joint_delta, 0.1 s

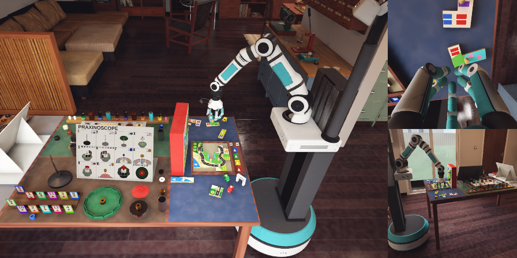R joints 32 37 108 0 36 123, 488 -270 858, -1 1 -100, -91 -42 0, 23, tips 0 -20 146, 18 -6 146, 11 15 146, -12 16 147, -18 -6 146. Torso joints 689. Base. Camera 680 1213 1880, -3 -80 -60, -100 2 2

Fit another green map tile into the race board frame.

R528537448495512476500t500501500i500500500m500500500r501499500l500500500 B500500500
